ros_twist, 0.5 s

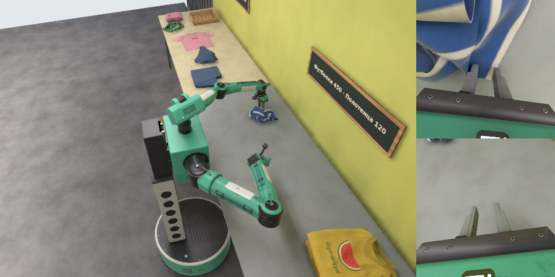R 493 -80 965, 49 58 -65, 77 -64 0, 29. L 740 598 821, 5 2 -100, -38 93 0, 27. Base. Camera -40 -1236 2297, 13 73 -68, 97 -23 -6

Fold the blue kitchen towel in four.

right_twist: {linear: {x: 0.000, y: 0.000, z: 0.000}, angular: {x: 0.00, y: 0.00, z: 0.00}}
right_gripper: {position: 0.029}
left_twist: {linear: {x: 0.000, y: -0.001, z: -0.012}, angular: {x: 0.00, y: 0.00, z: 0.00}}
left_gripper: {position: 0.027}
cmd_vel: {linear: {x: 0.000, y: 0.000}, angular: {z: 0.000}}
